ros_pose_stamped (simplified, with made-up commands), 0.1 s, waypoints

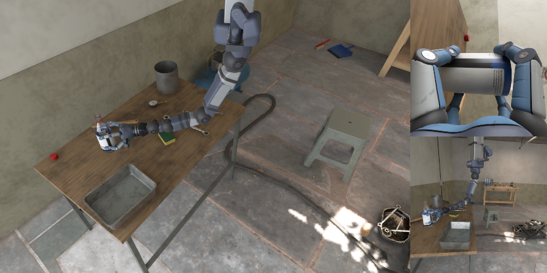R 215 -621 880, 32 -94 -9, -68 -30 68, 88, tips 0 -55 146, 51 -5 146, -3 49 146, -52 6 146. Base. Camera 1064 21 1892, -67 -10 -73, -14 99 0
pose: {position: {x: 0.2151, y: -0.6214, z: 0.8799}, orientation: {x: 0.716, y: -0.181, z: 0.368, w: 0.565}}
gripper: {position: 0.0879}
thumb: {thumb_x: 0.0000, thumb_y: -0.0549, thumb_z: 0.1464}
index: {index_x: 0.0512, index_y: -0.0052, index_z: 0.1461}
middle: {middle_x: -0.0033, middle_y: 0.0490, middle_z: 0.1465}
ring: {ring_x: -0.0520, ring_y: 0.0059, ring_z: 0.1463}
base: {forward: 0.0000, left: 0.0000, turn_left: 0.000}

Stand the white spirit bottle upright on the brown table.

pose: {position: {x: 0.2149, y: -0.6225, z: 0.8728}, orientation: {x: 0.716, y: -0.181, z: 0.368, w: 0.565}}
gripper: {position: 0.0733}
thumb: {thumb_x: 0.0000, thumb_y: -0.0383, thumb_z: 0.1443}
index: {index_x: 0.0322, index_y: 0.0009, index_z: 0.1431}
middle: {middle_x: 0.0002, middle_y: 0.0257, middle_z: 0.1414}
ring: {ring_x: -0.0261, ring_y: 0.0004, ring_z: 0.1413}
base: {forward: 0.0000, left: 0.0001, turn_left: 0.000}
